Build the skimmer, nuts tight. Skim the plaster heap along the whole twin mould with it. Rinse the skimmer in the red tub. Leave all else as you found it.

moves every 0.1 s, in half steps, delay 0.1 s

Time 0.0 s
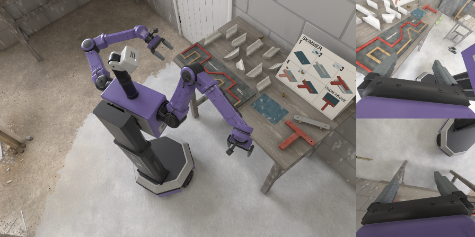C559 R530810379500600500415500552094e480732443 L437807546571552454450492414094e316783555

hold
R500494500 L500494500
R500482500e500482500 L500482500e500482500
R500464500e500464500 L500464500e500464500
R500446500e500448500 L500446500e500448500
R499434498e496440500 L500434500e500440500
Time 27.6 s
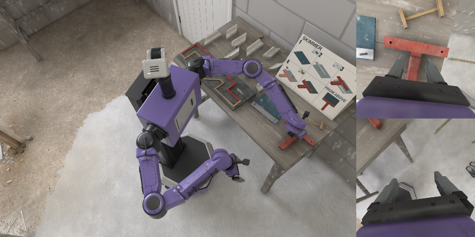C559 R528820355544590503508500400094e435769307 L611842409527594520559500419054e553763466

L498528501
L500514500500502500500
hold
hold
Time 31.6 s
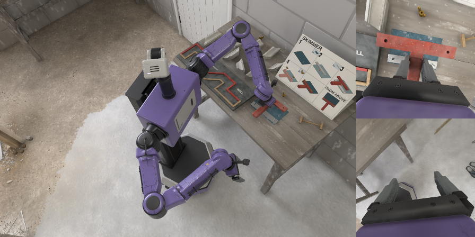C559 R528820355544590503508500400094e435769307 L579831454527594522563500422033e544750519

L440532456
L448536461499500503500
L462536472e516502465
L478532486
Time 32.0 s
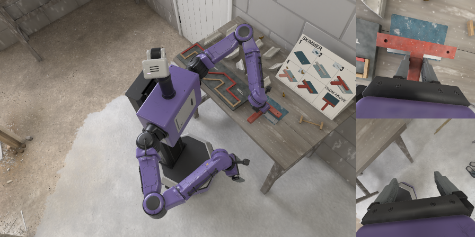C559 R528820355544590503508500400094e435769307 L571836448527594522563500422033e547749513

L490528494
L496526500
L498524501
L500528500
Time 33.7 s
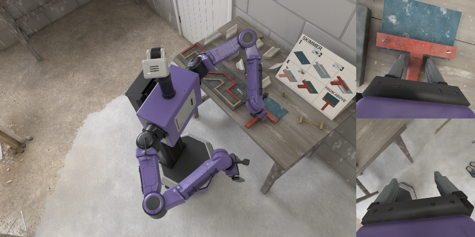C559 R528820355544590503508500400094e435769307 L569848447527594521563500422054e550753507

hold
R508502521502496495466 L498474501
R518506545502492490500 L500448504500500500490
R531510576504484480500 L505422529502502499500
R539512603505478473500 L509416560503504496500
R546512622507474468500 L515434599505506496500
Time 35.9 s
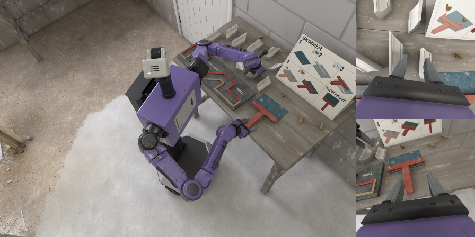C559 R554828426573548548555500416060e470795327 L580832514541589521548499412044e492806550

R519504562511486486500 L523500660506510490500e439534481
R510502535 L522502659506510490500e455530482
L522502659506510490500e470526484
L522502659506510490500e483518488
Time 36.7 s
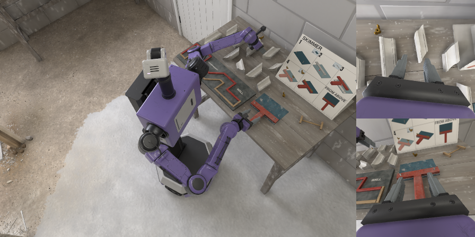C559 R558829438572537558563500422060e474803335 L587832563551584520537500407044e480813546

L523500656506510490500
L522500654504510489500
L519500640505508491500
L514500611503506492500
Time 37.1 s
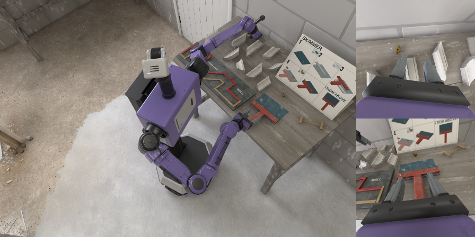C559 R558829438572537558563500422060e474803335 L591832587555581518531500405044e485811547

L511500577504504494500
L506498544
L502498521
hold
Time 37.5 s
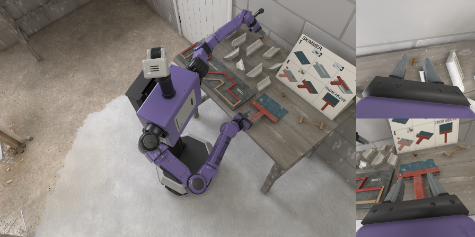C559 R558829438572537558563500422060e474803335 L593833601559579517528499404044e491808548

hold
hold
hold
hold
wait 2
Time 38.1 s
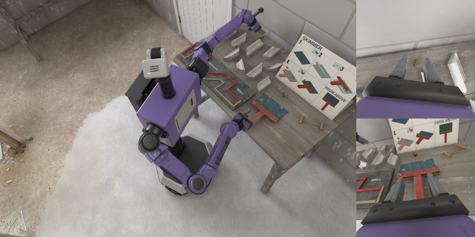C559 R558829438572537558563500422060e474803335 L593833602559579517528500404044e492808548

R504514503507500492500 L503504501498492505494
R509530505513500485500 L508508503495484513500
R512550505520500477500 L512514503492476520500
R514564506523500473500 L512520503490472525500
R509570505516500479500 L512534501493474521500
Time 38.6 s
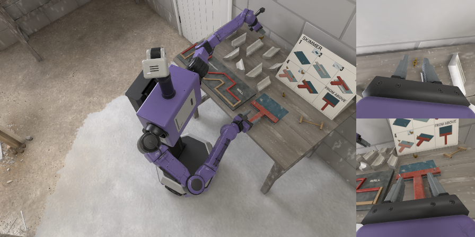C559 R559832439574529560563500422060e470811337 L594834603554582519534500406038e494806549

R504568503 L508546503495480518500
R499558503 L505556502496488511500
R499548503503500496500 L503558501
R500532500 L500552500
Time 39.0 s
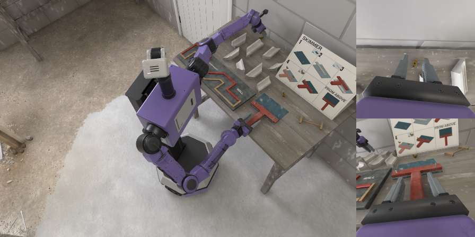C559 R560843440576518562563500422060e461825344 L596840603542588522545500411038e500802550

L499542498
L499526498
hold
hold
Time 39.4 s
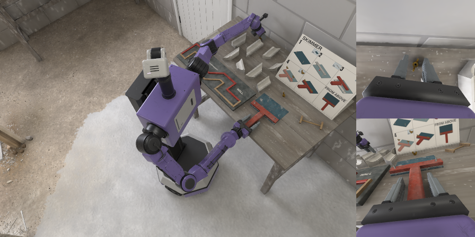C559 R560847440576517562563500422060e459828347 L596848603541588522546500411038e501804549

hold
R500500500500500500460 L500500500500500500462
R500500500500500500460
R500500500500500500461
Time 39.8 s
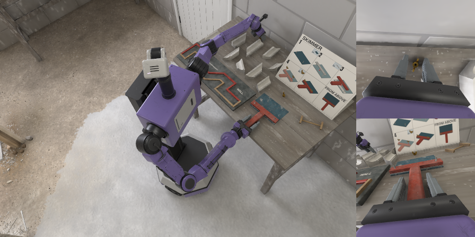C559 R560847440576517562563500422039e459828347 L596848603541588522546500411033e501804549

hold
hold
hold
L499472498
L499444498
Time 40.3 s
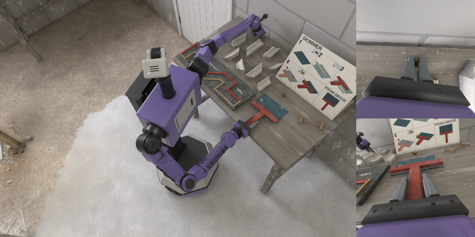C559 R560847440576517562563500422037e459828347 L596848603541588522546500411013e501804549

L496406493e493476512
L495384480
L494398443500508500500
L496426402500516500500
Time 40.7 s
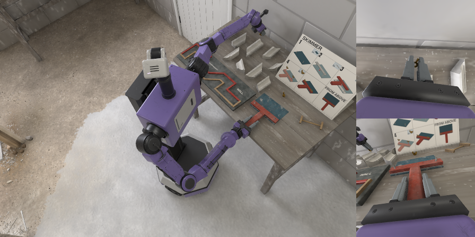C559 R561847440576517562563500422037e459828347 L595837602542588522546500411013e500801550

L496462368500524500500
L494486351500526500500
L494498343498528501500
L493504341498528501500
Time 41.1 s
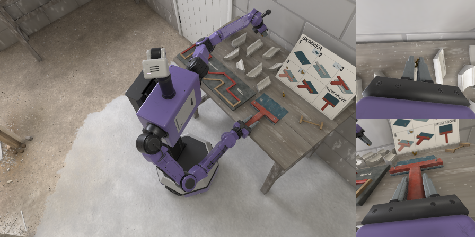C559 R561847440576517562563500422037e459828347 L595827585544588518537501407013e494802551

L494504338498528501500
L492506339498528501500
L494504338498528501500e494516492
L494506338498528501500
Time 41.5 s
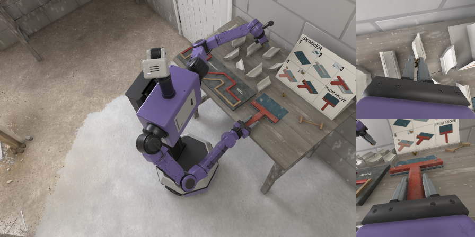C559 R561847440576517562563500422037e459828347 L594828561546588512524501403013e489805550

L494504338498528501500
L494504338498528501500
L492504337498528501500
L492504337498528501500
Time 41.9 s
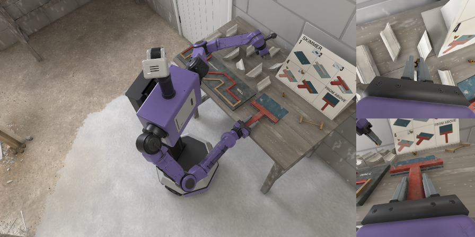C559 R561847440576517562563500422037e459828347 L594828536547588505509501400013e490806550

L492504339498528501500
L492504339498528501500
L492504339498528501500
L492504339500528500500
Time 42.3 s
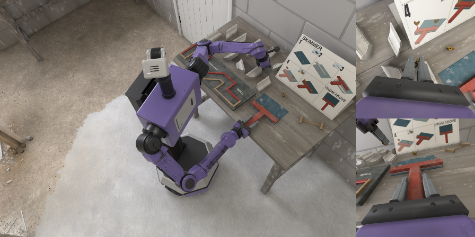C559 R561847440576517562563500422037e459828347 L593829511547588498495501400013e496804550

L492504339500530500500e583466488
L492504339499530498500e592454484
L492504339497528499500e601420484
L492504342497528499500e614360478
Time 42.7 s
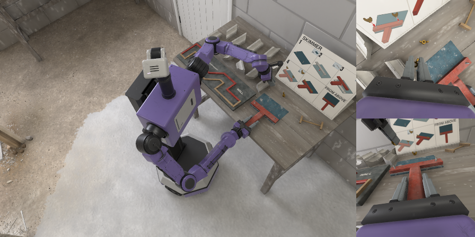C559 R561847440576517562563500422037e459828347 L592830486546588491480501402013e509798549

L492504343498528501500
L491506346498528501500
L491506349498526501500
L490506351496526502500
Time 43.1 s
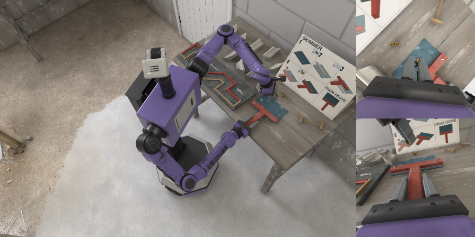C559 R561847440576517562563500422037e459828347 L591830461545588485465502406013e528771543

L489506372496522502500
L489506401496518502500
L492504439
L496500469
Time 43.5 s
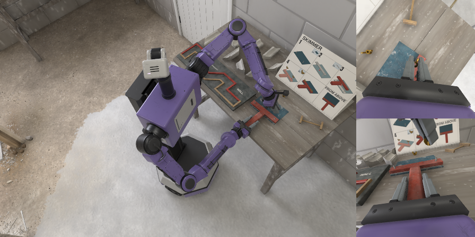C559 R561847440576517562563500422037e459828347 L590831441542588480454501411013e540752526

hold
L500500496
hold
hold
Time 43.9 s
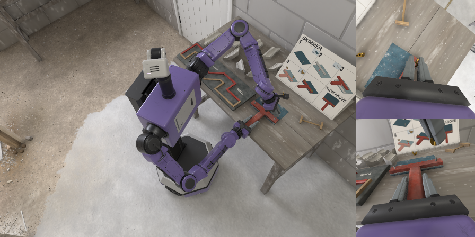C559 R561847440576517562563500422037e459828347 L590831437541588478452500412013e542751523

hold
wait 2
L500516500
L503532501
L503542501
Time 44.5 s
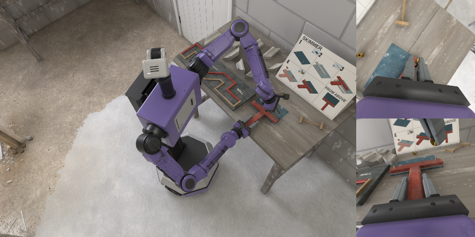C559 R561847440576517562563500422037e459828347 L590832437541588478452500412013e542751522

L503542501
L500538500
L498532501
L500526500
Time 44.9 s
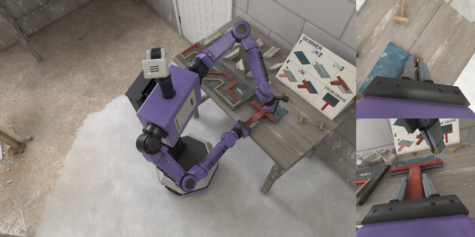C559 R561847440576517562563500422037e459828347 L590838437541588478452500412013e544753521

L500522500
hold
hold
hold
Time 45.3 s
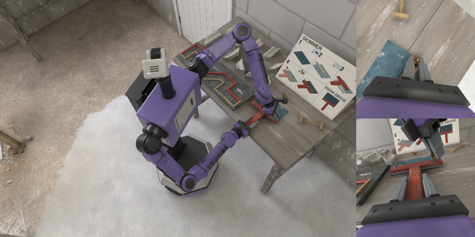C559 R560847440576517562563500422037e459828347 L590842437541588478452500412013e545754520

hold
hold
L500500500500500500531
hold
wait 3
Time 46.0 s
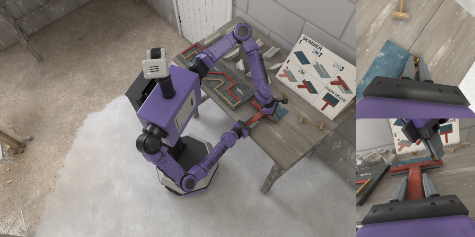C559 R561847440576517562563500422037e459828347 L590843437541588478452500412015e545754520

hold
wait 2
L499480498
L500464500502500504500
L498464501509498513500
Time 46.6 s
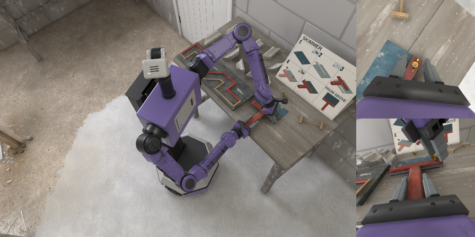C559 R561847440576517562563500422037e459828347 L590842437541588478452500412044e545754520

L496476502515498526500
L495490503520500537500
L494496501523500542500
L492498502524500544500
